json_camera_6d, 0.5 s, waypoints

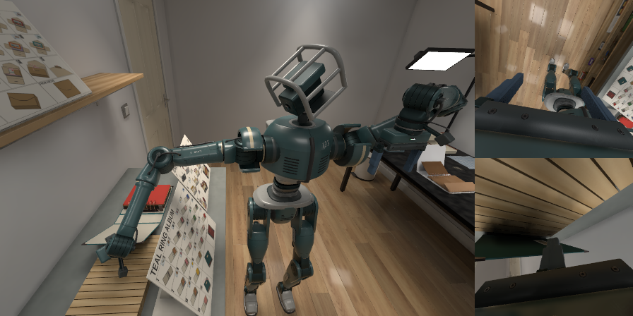R -474 343 811, -55 35 76, -67 35 -65, 0. L 453 31 632, -2 87 50, -99 5 -13, 110. Base. Camera 1649, 2 -87 -50
{"right": {"position": [-0.474, 0.343, 0.811], "rotation": [0.497, 0.867, -0.041, -0.671, 0.354, -0.652], "gripper": 0.000}, "left": {"position": [0.453, 0.031, 0.632], "rotation": [0.143, 0.494, -0.858, -0.990, 0.054, -0.134], "gripper": 0.110}, "base": [0.000, 0.000, 0.000]}

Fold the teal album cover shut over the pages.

{"right": {"position": [-0.475, 0.309, 0.815], "rotation": [0.495, 0.868, -0.039, -0.674, 0.355, -0.649], "gripper": 0.000}, "left": {"position": [0.453, 0.031, 0.632], "rotation": [0.143, 0.493, -0.858, -0.990, 0.054, -0.134], "gripper": 0.110}, "base": [0.000, 0.000, 0.000]}
